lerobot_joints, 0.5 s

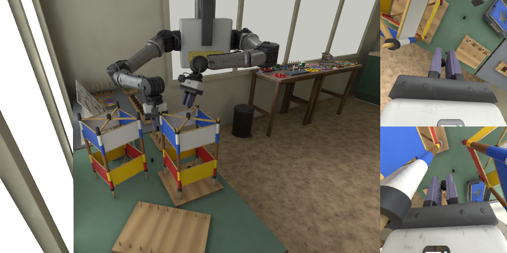R joints 63 43 -66 89 66 -86 26, 600 -275 236, 16 4 -99, 25 -97 0, 13. L joints 87 5 -94 90 71 -67 42, 521 -140 307, 28 -31 -91, -74 -67 0, 13. Torso joints 402. Camera 1405 -191 676, -87 6 -48, 7 100 -1
{"right_j1.pos": 63.5, "right_j2.pos": 43.4, "right_j3.pos": -65.9, "right_j4.pos": 88.9, "right_j5.pos": 66.5, "right_j6.pos": -86.2, "right_j7.pos": 26.3, "right_grip.pos": 14, "left_j1.pos": 86.9, "left_j2.pos": 4.9, "left_j3.pos": -93.7, "left_j4.pos": 90.2, "left_j5.pos": 70.6, "left_j6.pos": -66.6, "left_j7.pos": 41.7, "left_grip.pos": 13, "t1.pos": 402.4}

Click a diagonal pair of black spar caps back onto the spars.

{"right_j1.pos": 72.5, "right_j2.pos": 41.2, "right_j3.pos": -62.1, "right_j4.pos": 89.4, "right_j5.pos": 69.0, "right_j6.pos": -99.7, "right_j7.pos": 49.3, "right_grip.pos": 0, "left_j1.pos": 93.1, "left_j2.pos": 5.2, "left_j3.pos": -89.2, "left_j4.pos": 77.8, "left_j5.pos": 77.0, "left_j6.pos": -72.2, "left_j7.pos": 40.5, "left_grip.pos": 0, "t1.pos": 400.8}
